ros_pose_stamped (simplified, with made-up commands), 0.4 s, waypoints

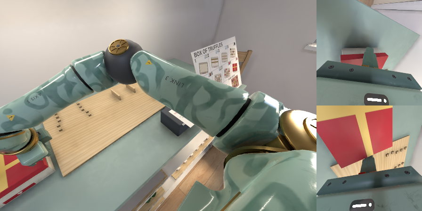R 611 49 856, 46 -2 -89, 89 2 46, 0. L 612 250 851, 46 -2 -89, 89 2 46, 0. Base. Head -46 42. Camera 187 -60 1240, 51 -54 -66, -72 -69 0
right_pose: {position: {x: 0.6113, y: 0.0493, z: 0.8565}, orientation: {x: 0.684, y: 0.690, z: 0.158, w: 0.177}}
right_gripper: {position: 0.0000}
left_pose: {position: {x: 0.6120, y: 0.2498, z: 0.8509}, orientation: {x: 0.682, y: 0.692, z: 0.157, w: 0.177}}
left_gripper: {position: 0.0000}
base: {forward: 0.0000, left: 0.0000, turn_left: 0.000}
head: {pan: -0.810, tilt: 0.727}

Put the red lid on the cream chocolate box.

right_pose: {position: {x: 0.6136, y: 0.0489, z: 0.8511}, orientation: {x: 0.685, y: 0.691, z: 0.158, w: 0.170}}
left_pose: {position: {x: 0.6132, y: 0.2453, z: 0.8454}, orientation: {x: 0.683, y: 0.691, z: 0.156, w: 0.179}}
base: {forward: -0.0001, left: 0.0001, turn_left: 0.000}
head: {pan: -0.808, tilt: 0.727}
